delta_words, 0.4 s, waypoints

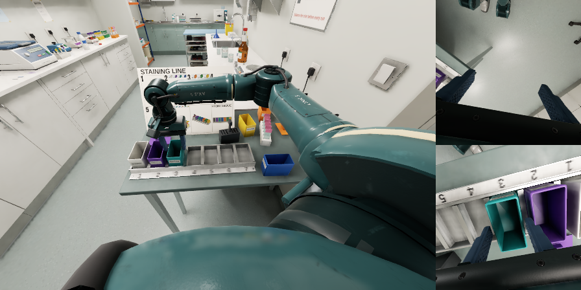R -161 386 383, 0 100 0, -100 0 -7, 57. L -371 185 47, 0 100 0, -82 0 -57, 110. Base. Head -34 45. Camera 467, 0 70 71, 100 0 0

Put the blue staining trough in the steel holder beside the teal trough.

R right 54 up 31 near 8 cw 14 L right 0 B500500500
